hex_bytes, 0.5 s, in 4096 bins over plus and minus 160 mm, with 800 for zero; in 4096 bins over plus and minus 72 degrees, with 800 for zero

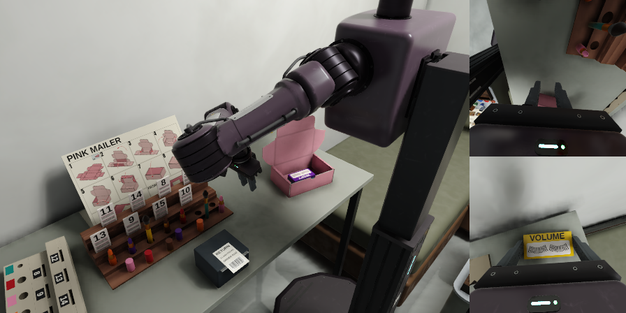R 127 808 1466, -25 86 44, 87 0 50, 98. L 36 673 856, 20 96 18, -70 1 72, 29. Base. Camera 1606, -1 55 84, 100 1 0

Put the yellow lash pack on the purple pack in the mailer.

8927FC5AE7FD7FD7FF1EA8028057FD800800800BC9800800800
